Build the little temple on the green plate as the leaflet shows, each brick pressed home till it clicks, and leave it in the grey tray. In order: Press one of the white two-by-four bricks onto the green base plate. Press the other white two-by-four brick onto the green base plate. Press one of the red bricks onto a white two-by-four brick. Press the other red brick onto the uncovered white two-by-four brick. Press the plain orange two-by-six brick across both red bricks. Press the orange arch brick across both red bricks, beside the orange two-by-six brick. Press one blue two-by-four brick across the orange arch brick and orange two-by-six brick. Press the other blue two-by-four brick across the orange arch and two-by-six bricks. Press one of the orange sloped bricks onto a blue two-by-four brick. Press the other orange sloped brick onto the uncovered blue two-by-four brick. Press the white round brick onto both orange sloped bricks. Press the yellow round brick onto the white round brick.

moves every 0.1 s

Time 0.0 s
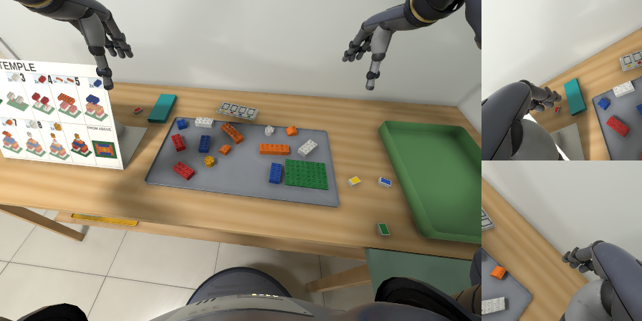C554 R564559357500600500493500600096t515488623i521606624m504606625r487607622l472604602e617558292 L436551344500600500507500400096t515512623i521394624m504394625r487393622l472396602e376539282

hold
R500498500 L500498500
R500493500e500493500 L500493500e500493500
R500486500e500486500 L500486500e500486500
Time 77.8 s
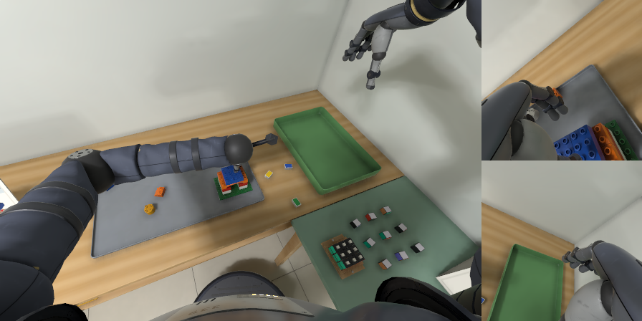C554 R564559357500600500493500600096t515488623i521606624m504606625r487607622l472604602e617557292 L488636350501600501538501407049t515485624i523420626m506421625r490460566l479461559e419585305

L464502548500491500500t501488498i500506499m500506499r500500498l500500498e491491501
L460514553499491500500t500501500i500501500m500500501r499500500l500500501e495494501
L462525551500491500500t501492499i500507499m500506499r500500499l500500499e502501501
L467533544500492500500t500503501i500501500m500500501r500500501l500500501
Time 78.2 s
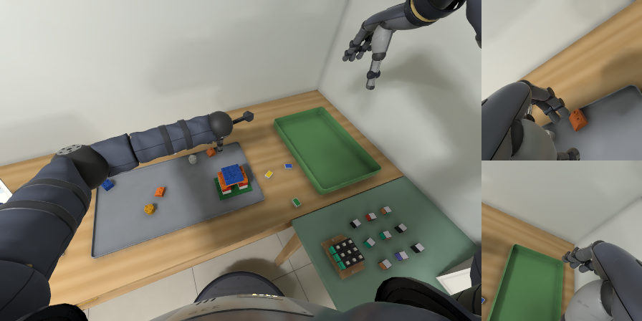C554 R564559357500600500493500600096t515488623i521606624m504606625r487607622l472604602e617557292 L472641372501600500550500413040t515480624i523425625m506424625r490460565l479461559e417583305

L477529531500495501500t500495500i500503500m500503500r500500499l500500499
L487519518501497501500t499504501i500499501m500499501r500500501l500500501
L495510507m500499500
hold
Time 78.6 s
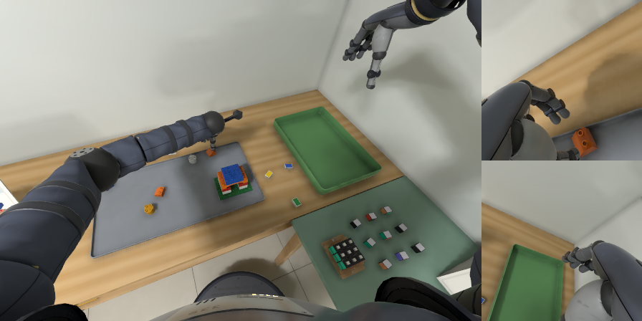C554 R564558357500600500493500600096t515488623i521606624m504606625r487607622l472604602e617557292 L465650381500600500555500416040t515480625i524425626m506425625r490460566l479461559e421585305

L500500500i500499500
hold
L500502500
L500511500500499500500
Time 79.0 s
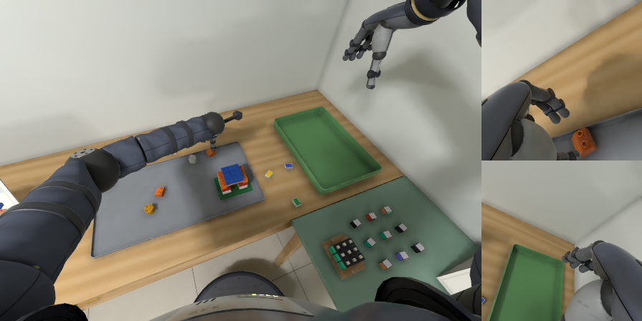C554 R564558357500600500493500600096t515488623i521606624m504606625r487607622l472604602e617557292 L465651382500600500555500416042t515482625i524425626m506425625r490460566l479461560e421586305

L500520501
L500522501500499500500
L501518500
L500509499
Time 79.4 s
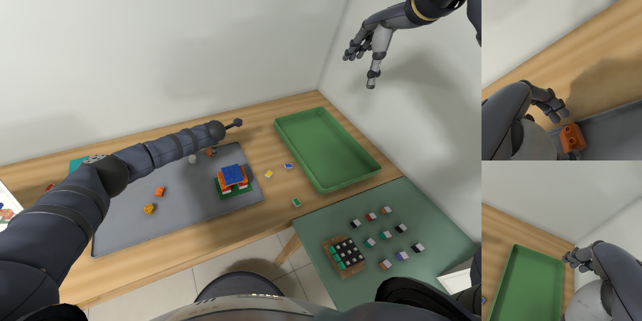C554 R564558357500600500493500600096t515488623i521606624m504606625r487607622l472604602e617557292 L465660382500600500556500417042t515482625i524425626m506425625r490460566l479461560e425589304

hold
L500500500
hold
hold
L500501499t500495500i500505500m500504500
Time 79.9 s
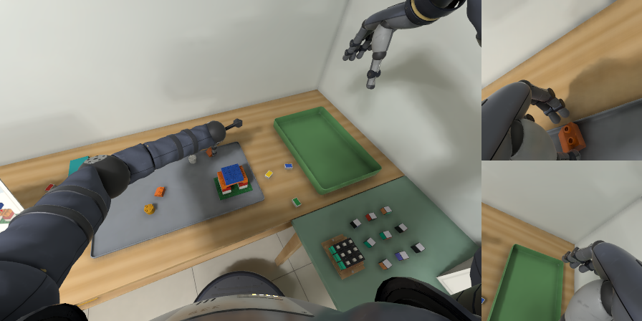C554 R564558357500600500493500600096t515488623i521606624m504606625r487607622l472604602e617557292 L465660382500600500556500417042t515482625i524425626m506425625r490460566l479461560e425590304

L500502499t500494500i500506500m500505500
Lt500494500i500506500m500505500
Lt500499500i500506500m500505500
Li500506500m500501500
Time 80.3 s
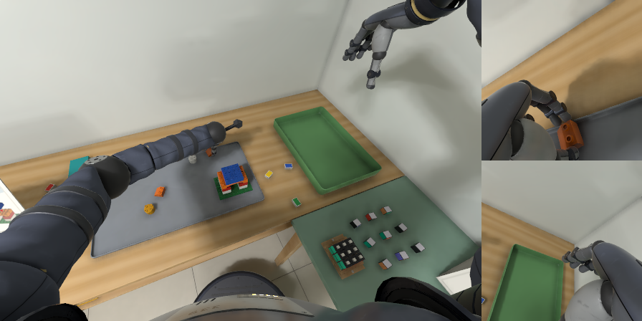C554 R564558357500600500493500600096t515488623i521606624m504606625r487607622l472604602e617557292 L465660382500600500556500417032t514478625i524433626m507429626r490460566l479461560e425590304

L500499500i500506500
L500493500
L501485498t502488497i499505498m500506498r500500499l500500499e493491502
L505471490500502500500t503478495i499509497m499510497r500500497l501500497e486487503
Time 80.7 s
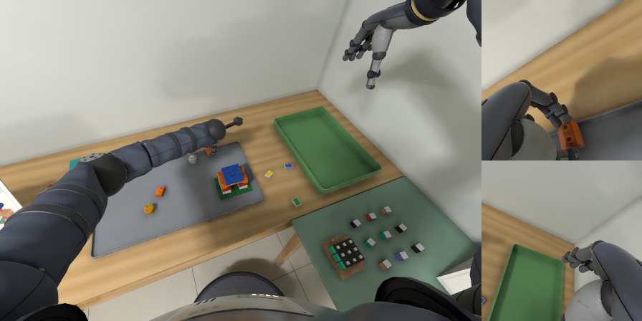C554 R564559357500600500493500600096t515488623i521606624m504606625r487607622l472604602e617557292 L465656381500600500555500417028t514476624i524435626m506433625r490460566l478461559e424588304

L510460481500504500500t503472491i498513495m499512495e479485501
L517455468500506500500i498515495m499509497r500500497l501499497e478486500
L523456456500507500500t503475492i497517494m500509497r500500497e481488499
L527466448499509500500r500500497l500500498e486493498
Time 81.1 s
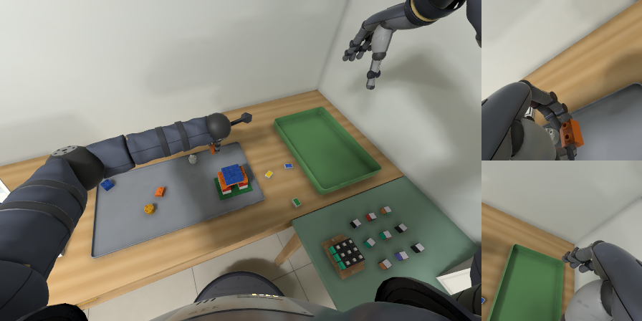C554 R564559357500600500493500600096t515488623i521606624m504606625r487607622l472604602e617557292 L474637365500600501547501412025t514474624i524434626m506434624r490460562l479460555e415583304

L528478446499510500500r500500497l500500498e493498498
L526493449499509500500e499504498
L523504456499508500500r500499497l500499498
L517509469499506500500
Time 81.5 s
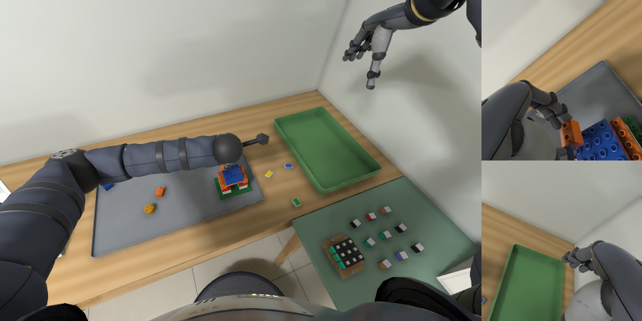C554 R564559357500600500493500600096t515488623i521606624m504606625r487607622l472604602e617557292 L484635345500600501535501406025t514474624i524434626m506434624r490459558l479460553e414584303

L510509482499504500500t503479494i498516495m500508497r500499498l500499498
L505506491t503482495i498515495m500507497r499499498
Lt503483496i498514496m500506498l500499499
Lr499499499l500499499
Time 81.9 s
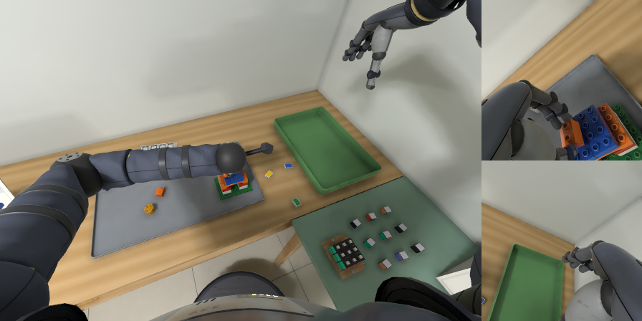C554 R564559357500600500493500600096t515488623i521606624m504606625r487607622l472604602e617557292 L486637342500600500533500406025t514475624i525435626m506435624r490458556l478458551e415586303

Lr500498499
L500499500
L500495500501498502500
L501491499501496504500
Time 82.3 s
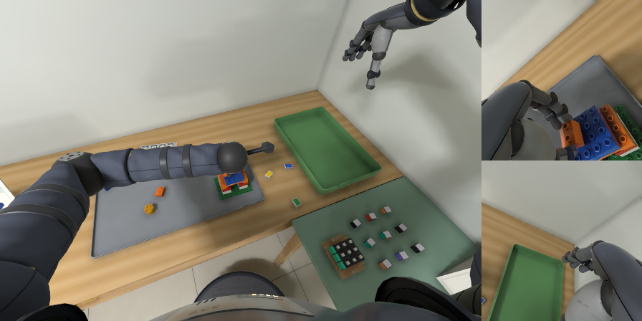C554 R564559357500600500493500600096t515488623i521606624m504606625r487607622l472604602e617557292 L486636342498600501535501406025t514475624i525435626m506435624r490457556l478458551e416586303

L502492499502494507500
L502496500502493509500
L502503500501493508500
L501507500501495505500
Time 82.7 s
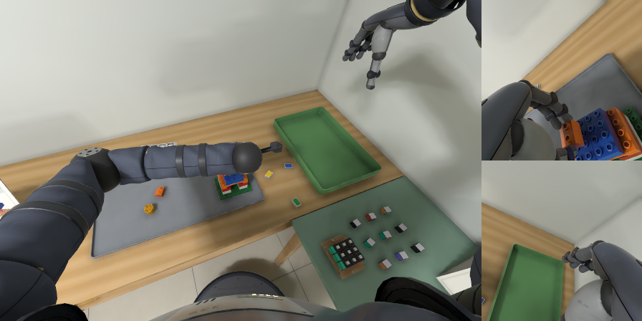C554 R564559357500600500493500600096t515488623i521606624m504606625r487607622l472604602e617557292 L486635342487599502544508410025t514475624i525435626m506435624r490457556l478458551e423586306

L500506499t504482495i497513496
hold
hold
hold
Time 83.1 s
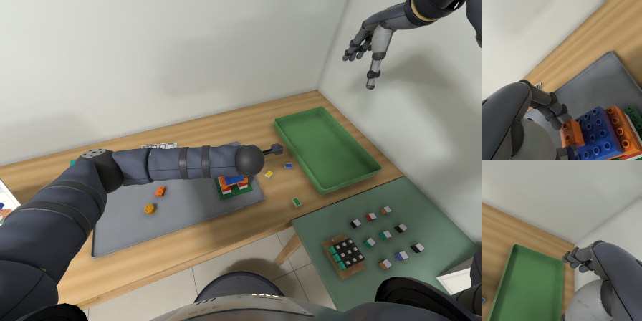C554 R564559357500600500493500600096t515488623i521606624m504606625r487607622l472604602e617557292 L486636342486599502544508411025t514475624i524435626m506435624r490457556l478458551e425586305

L500504501499501501500
L500508501499502501500
L500508500499502501500
L500505500
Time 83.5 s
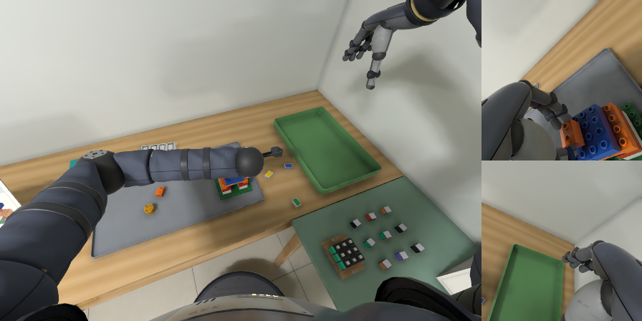C554 R564559357500600500493500600096t515488623i521606624m504606625r487607622l472604602e617557292 L486639342484599501542508410025t514475624i524435626m506435624r490457556l478458551e425587305

Le500497501
Lt504481495i498514495
Lt503482495
Lt503481495
L500502500t504475492i497517494m500508497
L500503500t505471490i497519493m500510496
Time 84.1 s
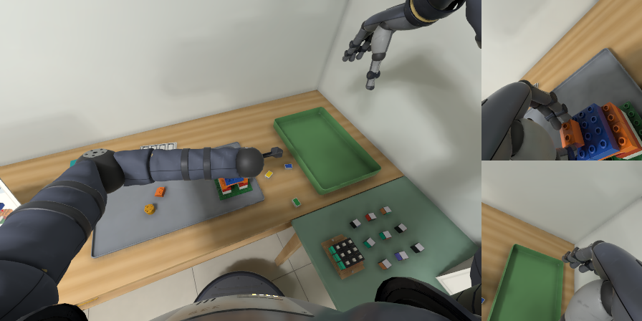C554 R564559357500600500493500600096t515488623i521606624m504606625r487607622l472604602e617557292 L486639342484599501542508410025t514475624i524435626m506435624r490457556l478458551e425587306

L500504500
L500507500t505471490
L500510500
L500511500500500500500
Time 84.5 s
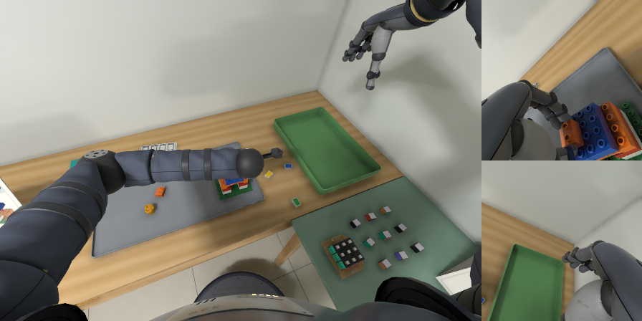C554 R564559357500600500493500600096t515488623i521606624m504606625r487607622l472604602e617557293 L486640342484599502542508410024t514474624i524435626m506435624r490457556l478458551e425587306

L500511500
L500512500t504470490i498517495m499511496
hold
hold
hold
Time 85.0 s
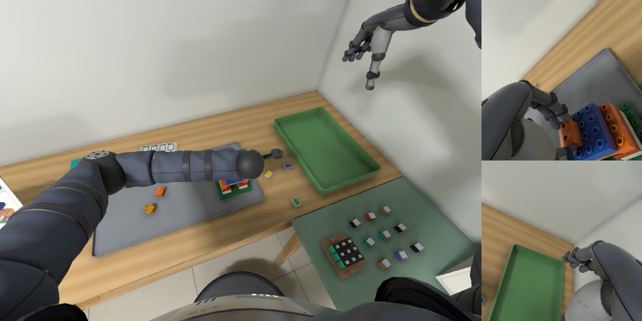C554 R564559357500600500493500600096t515488623i521606624m504606625r487607622l472604602e617557293 L487640343484599503542509410024t513474624i524435626m505435624r490457556l478458551e425588306

L499508500t502485496i499509497m500506498
L499505500t501500500i500501500m500501500
L499503500t500502500i500499500m500499500
L499501500t500502500i500497500m500497500
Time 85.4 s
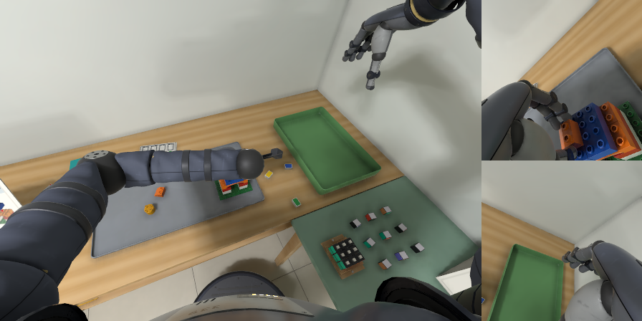C554 R564559357500600500493500600096t515488623i521606624m504606625r487607622l472604602e617557292 L486640342484599502542508410028t513477624i524433626m505434623r490457556l478458551e425587305

L499499500t500503500i500496500m500495501
L500497500t501507500i500490500m500490501r500501502l500501501
L500492500t501512500i499487499m501487501r500504504l501503503
L497487499500501500500t502508500m501491500r500501505l500501504
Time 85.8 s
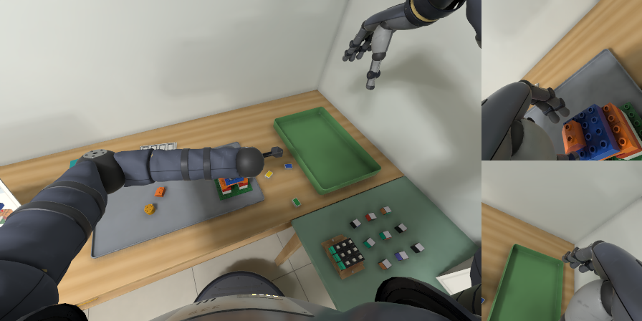C554 R564559357500600500493500600096t515488623i521606624m504606625r487607622l472604602e617557292 L486638342484599502542508410049t514486624i524421625m506422625r490459559l478460553e425587305

L488478498500503499500m501495500r500501503l500501503
L476472497500506498500i500499500r500499504l501501505e468482499
L459477495499509497500r500500504e447480490
L445487494499513496500l501500504e431482476
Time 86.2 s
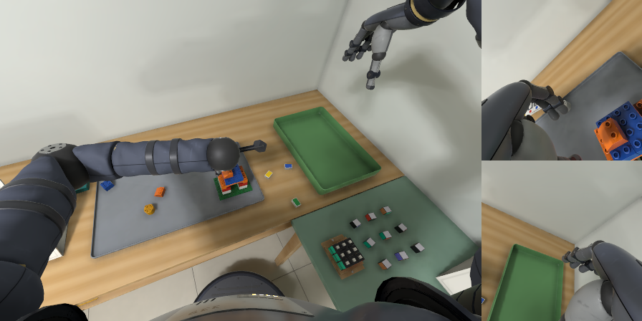C554 R564559357500600500493500600096t515488623i521606624m504606625r487607622l472604602e617557292 L473628340488599503532506405054t515488624i524419625m507419625r490459564l479461558e410580304

L436500492499515496500r500500502e422484460
L432511491498516496500l500500501e423485446
L431525491498517495500r500501501e430485435
L432536492498516495500r500501501
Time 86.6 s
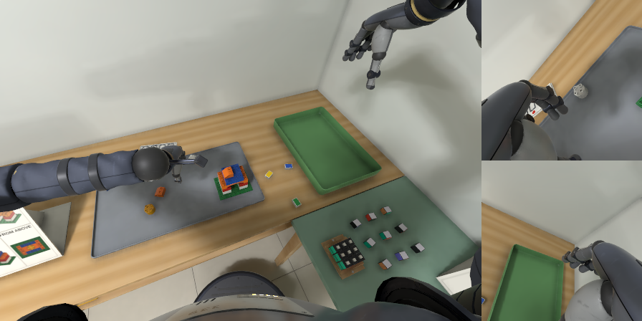C554 R564559357500600500493500600096t515488623i521606624m504606625r487607622l472604602e617557292 L444635337495600502508503400054t515488624i524419625m507419625r490459565l479461560e378573282

L437540493498514496500
L446540494498513497500
L462530496499509498500
L477518497500505498500
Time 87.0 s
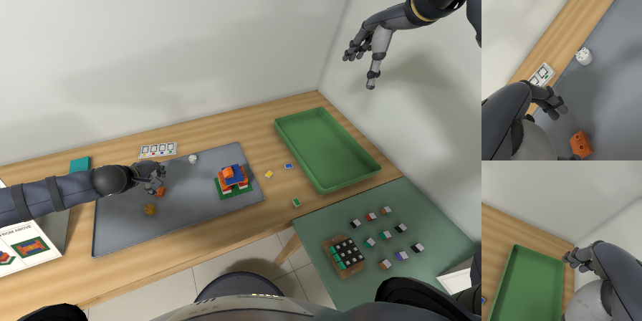C554 R564559357500600500493500600096t515488623i521606624m504606625r487607622l472604602e617557292 L424650334499600500491500400054t515488624i524419625m507419625r490460566l479461560e366570261

L490508499500502499500
hold
hold
hold
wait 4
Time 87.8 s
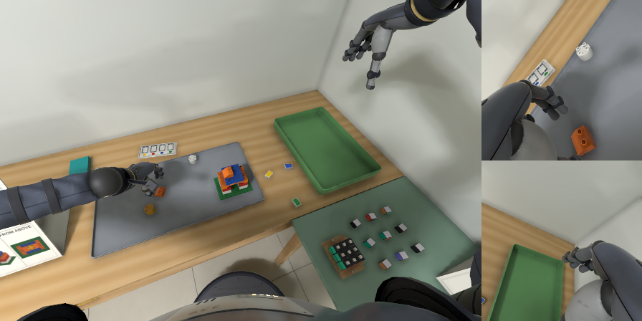C554 R564559357500600500493500600096t515488623i521606624m504606625r487607622l472604602e617557292 L422651334500600500490500400054t515488624i524419625m507419625r490460566l479461560e365570260

L501511500t500494500i500505500m500504500
L502521500
L501522500i500505500m500504500
L500517500t500496500i500505500m500504500e503505505
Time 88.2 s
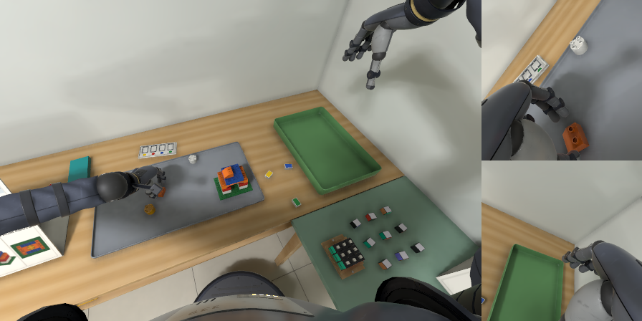C554 R564559357500600500493500600096t515488623i521606624m504606625r487607622l472604602e617557292 L423658334500600500490500400044t515482624i524424625m506423625r490460566l479461560e366573261

L501511499i500505500m500504500
L500505500500500500500t500497500i500504500m500504500
Lt500497500i500504500m500504500
Lt500497500i500504500m500504500
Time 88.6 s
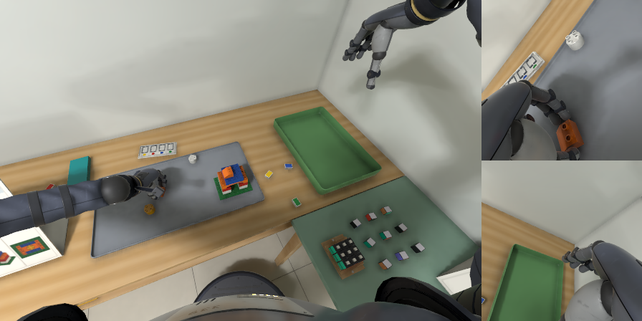C554 R564558357500600500493500600096t515488623i521606624m504606625r487607622l472604602e617557292 L423661334500600500490500400035t515479624i524430625m506428625r490460566l479461560e367574262

Lt500497500i500504500m500504500
Lt500496500i500504500m500504500
Li500505500m500504500
Lt500501500i500499500m500501500
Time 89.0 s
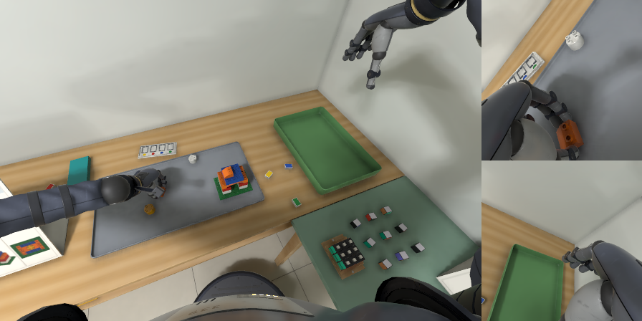C554 R564558357500600500493500600096t515488623i521606624m504606625r487607622l472604602e617557292 L423661334500600500490500400029t515477624i524433626m506433625r490460566l479461560e367574262

Lt501491498i499504499m500503499r500500499l500500499
Lt502481495i499508497m499507497r500500497l501500497
L500495500t502474492i498513496m499510496
L501489500500502500500m499511496r500500497l501499497
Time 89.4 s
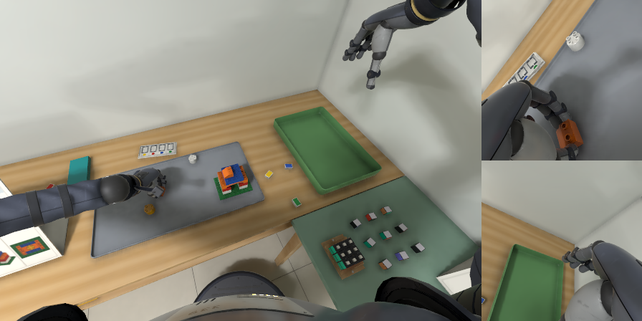C554 R564559357500600500493500600096t515488623i521606624m504606625r487607622l472604602e617557292 L423659334500600500490500401026t515474624i523433625m506433625r490460563l479461557e367573262

L506480501500507500500m500511496r500500497l501500497
L512472502500513500500i499513496r500500497l500500498
L520467503500522500500r500500497l500500498
L527466503500530500500
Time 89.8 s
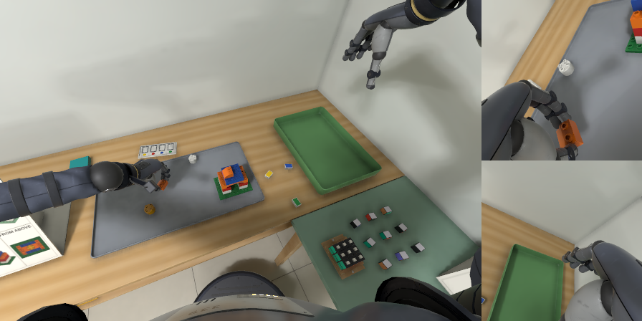C554 R564558357500600500493500600096t515488623i521606624m504606625r487607622l472604602e617557292 L430647335500600500465500406026t515474624i524434625m506433625r490460559l479461554e366567263

L532466504500535500500r500499497l500499498
L534466505500537500500
L534467505500537500500
L534468505499537500500r499499499l500499499
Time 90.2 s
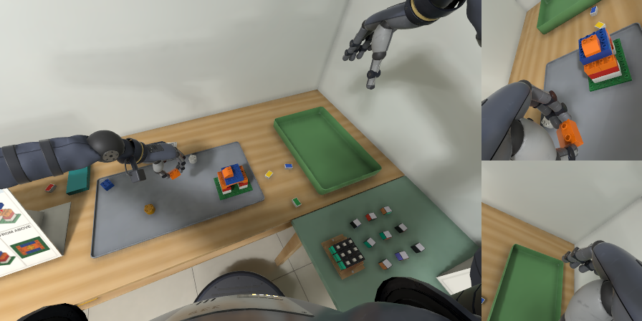C554 R564559357500600500493500600096t515488623i521606624m504606625r487607622l472604602e617557292 L444632337500600500421500439026t515474624i524434625m506433625r490459557l479460552e368558271

L534473505499538500500
L535479504500539500500
L535488504500539500500r500499499l500499499e527504535
L535496504500539499500e533508537
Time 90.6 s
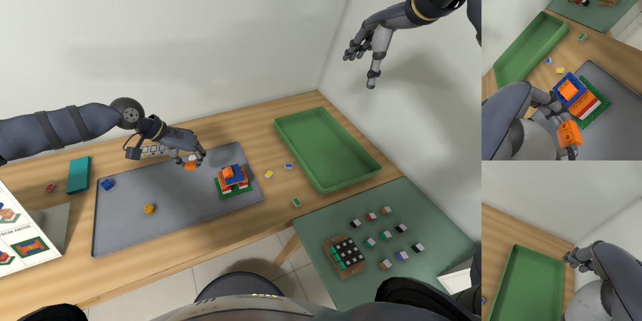C554 R564558357500600500493500600096t515488623i521606624m504606625r487607622l472604602e617557292 L459624339499600500400499492026t515474624i524434625m506433625r490458556l478458551e378557286

L536499505500539499500e538510537
L535501505500539500500
L535503505500538500500
L535506504500538500500
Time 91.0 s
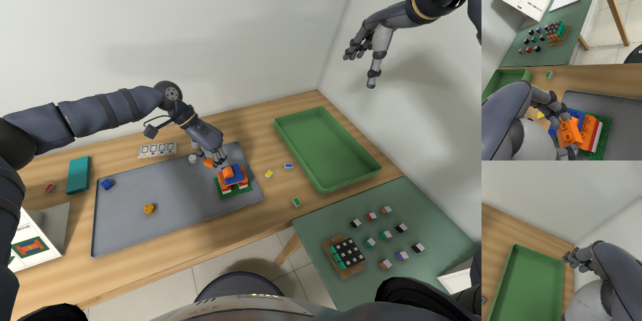C554 R564558357500600500493500600096t515488623i521606624m504606625r487607622l472604602e617557292 L475625341500600500413500549026t515474624i524434625m506433625r490458556l478458551e397562302

L535509504500539500500e561507529
L534512505500538500500e565505524
L531512505501535500500
L527511503501530500500
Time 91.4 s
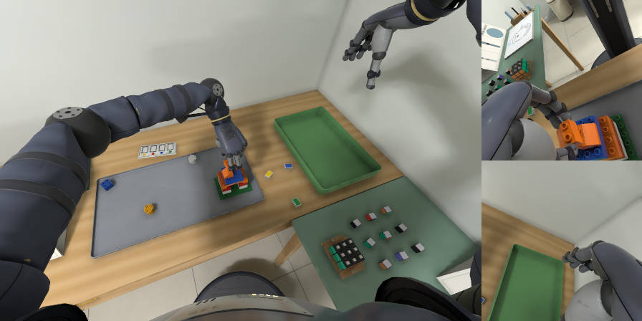C554 R564559357500600500493500600096t515488623i521606624m504606625r487607622l472604602e617557292 L489630343500600500451500587026t515474624i524434625m506433625r490458556l478458551e424565312

L519507502501522500500
L511504502500513501500
L505502501500506501500
L501501500501502500500
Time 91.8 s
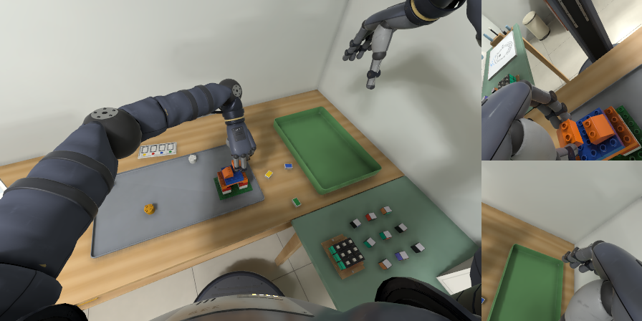C554 R564559357500600500493500600096t515488623i521606624m504606625r487607622l472604602e617557292 L494632344500600500467500595026t515474624i524434625m506433625r490458556l478458551e438567314

hold
hold
hold
hold
L500508500499499499500
